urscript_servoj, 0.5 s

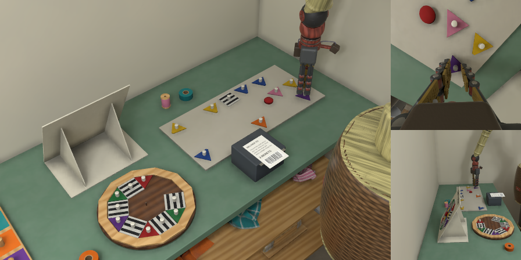R joints 43 36 35 85 0 24 -64, 445 -384 49, 0 0 -100, 37 -93 -1, 24. Torso joints 369. Camera -24 866 1066, 44 -58 -68, -82 -57 -5
servoj([0.7480, 0.6333, 0.6168, 1.4776, 0.0023, 0.4154, -1.1244])
rq_move(209)
set_torso([0.369])

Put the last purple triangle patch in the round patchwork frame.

servoj([0.7472, 0.6513, 0.6249, 1.4683, -0.0065, 0.3920, -1.1154])
rq_move(242)
